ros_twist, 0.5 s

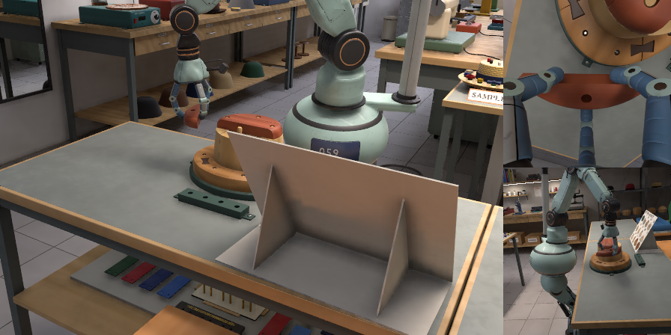R 192 -394 155, -2 11 -99, 92 -39 -6, 64, tips 0 -40 145, 34 20 145, -36 20 149. Base. Camera 1563 -50 591, -91 -12 -39, -14 99 2

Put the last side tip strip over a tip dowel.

twist: {linear: {x: 0.093, y: 0.065, z: 0.070}, angular: {x: 0.01, y: -0.01, z: 0.71}}
gripper: {position: 0.049}
thumb: {thumb_x: 0.000, thumb_y: 0.000, thumb_z: 0.000}
index: {index_x: 0.000, index_y: 0.000, index_z: 0.000}
middle: {middle_x: 0.000, middle_y: 0.000, middle_z: 0.000}
cmd_vel: {linear: {x: 0.000, y: 0.000}, angular: {z: 0.000}}
